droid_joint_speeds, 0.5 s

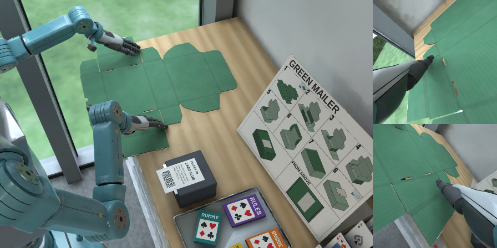R joints 32 9 -53 105 2 -96 53, 430 -25 823, -14 0 -99, 99 0 -14, 30, tips 56 104 74, 27 144 97, 4 154 101. L joints 35 31 -18 82 33 -72 6, 563 331 822, -14 2 -99, -99 9 14, 31, tips 56 -104 74, 27 -144 97, 4 -155 100. Torso joints 317. Base. Camera 96 -745 1908, 37 49 -79, 80 -60 -1

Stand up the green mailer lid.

[0.40, 0.23, -0.47, -0.01, 0.39, 0.07, 0.49, 0.70, 0.000, 0.000, 0.000, 0.000, 0.000, 0.000, 0.000, 0.000, 0.000, 0.00, 0.00, 0.00, -0.01, 0.00, 0.00, 0.00, 0.71, 0.000, 0.000, 0.000, 0.000, 0.000, 0.000, 0.000, 0.004, 0.005, 0.001, 0.000, 0.000, 0.000]
